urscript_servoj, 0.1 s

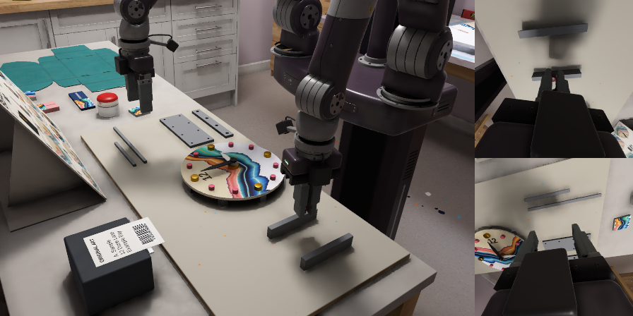R joints 5 29 24 79 0 47 -5, 511 -232 143, 1 0 -100, -1 -100 0, 70. L joints 9 20 31 109 -2 19 67, 387 240 74, 1 1 -100, 96 -27 1, 12. Torso joints 715. Base. Camera 862 685 562, -50 -70 -51, -83 56 3
servoj([0.0956, 0.5085, 0.4180, 1.3861, 0.0008, 0.8151, -0.0841]) # right
rq_move(65) # right
servoj([0.1484, 0.3473, 0.5465, 1.8949, -0.0346, 0.3364, 1.1770]) # left
rq_move(223) # left
set_torso([0.715])
set_base([0.000, 0.000, 0.0000])

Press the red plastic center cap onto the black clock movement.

servoj([0.0958, 0.5079, 0.4183, 1.3867, 0.0018, 0.8145, -0.0851]) # right
servoj([-0.0049, 0.3284, 0.5429, 1.9091, -0.0121, 0.3474, 1.1605]) # left
rq_move(237) # left
set_base([0.000, 0.000, 0.0001])
